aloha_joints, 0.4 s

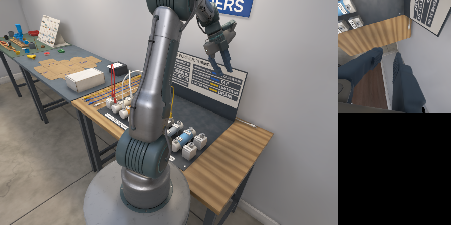R joints -34 18 92 149 -70 -32, 547 198 376, 31 -38 -87, 91 -15 39, 30. Torso joints 186. Base. Camera -139 -369 727, 46 68 -57, 84 -53 4
[-0.588, 0.306, 1.610, 2.596, -1.225, -0.564, 0.34, 0.186, 0.000, 0.000, 0.000]

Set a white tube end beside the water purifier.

[-0.616, 0.312, 1.776, 2.182, -1.059, -0.414, 0.34, 0.186, 0.000, 0.000, 0.000]
